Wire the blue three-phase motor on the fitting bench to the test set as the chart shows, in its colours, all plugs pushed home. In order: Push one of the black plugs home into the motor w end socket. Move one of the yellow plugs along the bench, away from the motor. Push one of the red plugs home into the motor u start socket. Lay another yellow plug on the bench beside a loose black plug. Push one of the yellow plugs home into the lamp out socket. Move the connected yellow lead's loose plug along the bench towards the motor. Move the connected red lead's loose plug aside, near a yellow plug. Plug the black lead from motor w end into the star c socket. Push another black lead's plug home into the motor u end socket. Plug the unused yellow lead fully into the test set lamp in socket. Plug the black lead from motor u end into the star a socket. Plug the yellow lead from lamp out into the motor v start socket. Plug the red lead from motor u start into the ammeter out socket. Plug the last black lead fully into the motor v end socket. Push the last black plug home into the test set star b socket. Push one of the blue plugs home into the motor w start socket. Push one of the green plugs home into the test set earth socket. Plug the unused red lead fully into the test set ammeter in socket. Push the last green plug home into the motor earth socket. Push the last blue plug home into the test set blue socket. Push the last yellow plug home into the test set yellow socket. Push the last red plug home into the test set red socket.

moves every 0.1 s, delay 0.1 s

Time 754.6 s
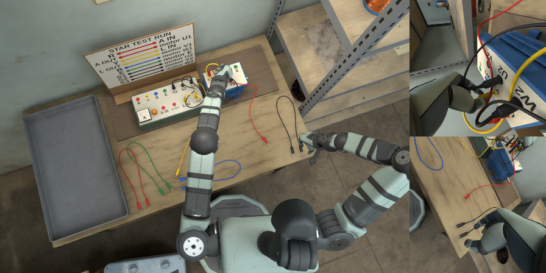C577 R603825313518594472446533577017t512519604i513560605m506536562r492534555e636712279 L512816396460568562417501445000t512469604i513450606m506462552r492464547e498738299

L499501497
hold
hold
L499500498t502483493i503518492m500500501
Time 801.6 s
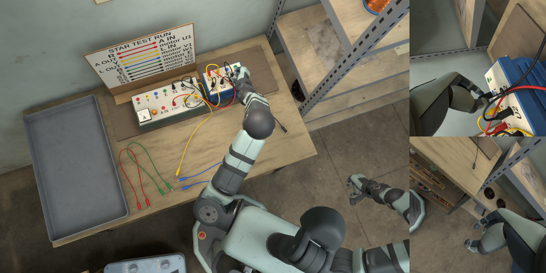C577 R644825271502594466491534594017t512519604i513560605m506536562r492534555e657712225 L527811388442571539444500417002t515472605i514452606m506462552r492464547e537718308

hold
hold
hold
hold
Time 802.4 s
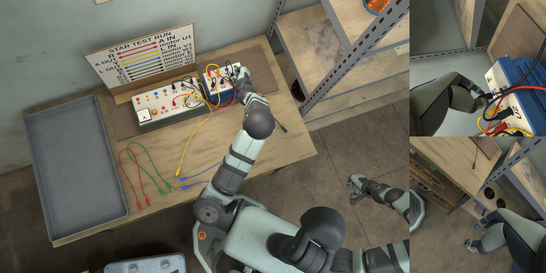C577 R644825271502594466491534594017t512519604i513560605m506536562r492534555e657712225 L527811388442571539444500417002t513471605i515451606m506462552r492464547e537718308

hold
L501499500503500498500
L502499500505500496500
L501502500504500497500
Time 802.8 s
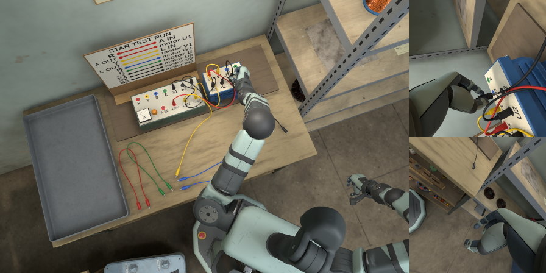C577 R644825271502594466491534594017t512519604i513560605m506536562r492534555e657712225 L527811388443571541444502417002t513471605i515451606m506462552r492464547e537718308

L499505500
L499506499
L499506499
L496503499
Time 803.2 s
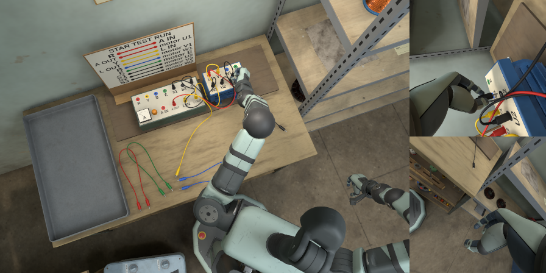C577 R644825271502594466491534594017t512519604i513560605m506536562r492534555e657712225 L528813388445571543444507417002t513471605i515451606m506462552r492464547e537720309

L493500498t502491497i500511496
L492499498t500490497
L491499498
L491499498
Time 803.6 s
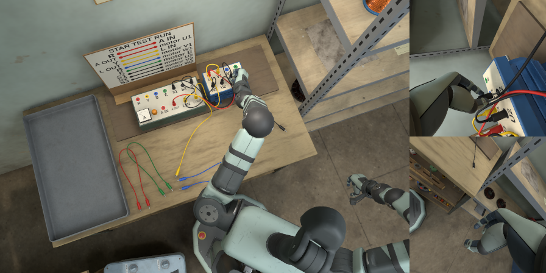C577 R644825271502594466491534594017t512519604i513560605m506536562r492534555e657712225 L526814388445571543444507417002t513471605i513452606m506462552r492464547e536720309

L492499499
L494499499
L497500499
L502499500
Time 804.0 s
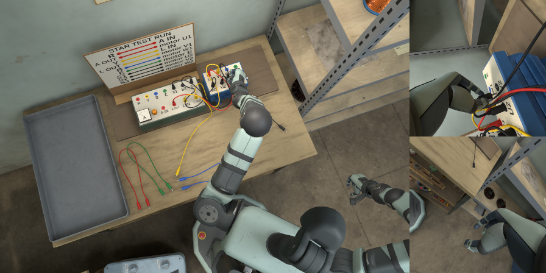C577 R644825271502594466491534594017t512519604i513560605m506536562r492534555e657712225 L523814387445571543444507417002t513471605i513452606m506462552r492464547e535720310

L506499500
L507499500
L506500500
L504500500
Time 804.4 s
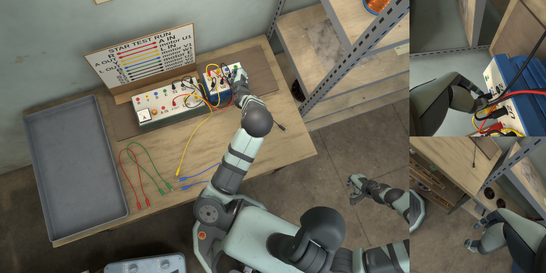C577 R644825271502594466491534594017t512519604i513560605m506536562r492534555e657712225 L525814388445571543444507417002t513471605i513452606m506462552r492464547e536720309

hold
L499499499
hold
hold
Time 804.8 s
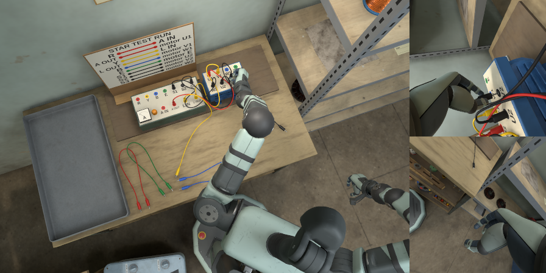C577 R644825271502594466491534594017t512519604i513560605m506536562r492534555e657712225 L526814388445571543444507417002t512471605i513452606m506462552r492464547e537721309

L499500498
L500500498
L500501498
L499502499
L499503499
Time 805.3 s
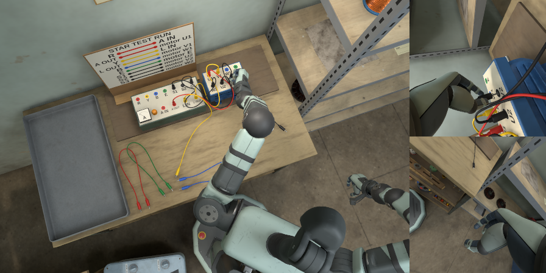C577 R644825271502594466491534594017t512519604i513560605m506536562r492534555e657712225 L527814387445571543444507417002t512471604i513452606m506462552r492464547e537721309

L499503499
hold
hold
hold
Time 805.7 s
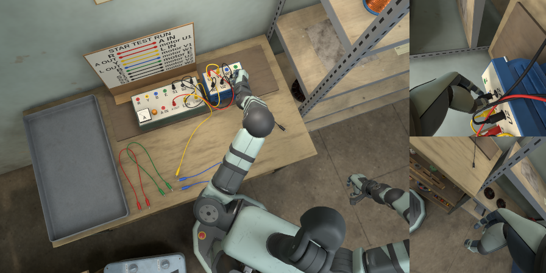C577 R644825271502594466491534594017t512519604i513560605m506536562r492534555e657712225 L527815388445571543444507417002t512471604i513451606m506462552r492464547e537722310

hold
hold
L499501499
L499502498
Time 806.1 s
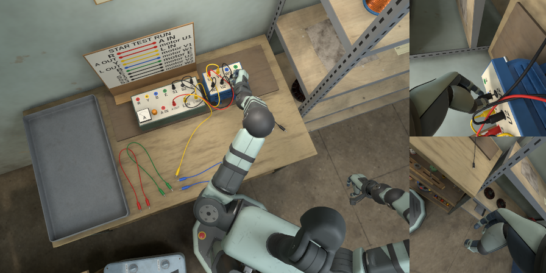C577 R644825271502594466491534594017t512519604i513560605m506536562r492534555e657712225 L527815387445571543444507417002t512471604i513451606m506462552r492464547e537722310

L499502498
L498502499t502488496i503513495
L499502500t502486495i503515494
L500502500t502484494i503517493
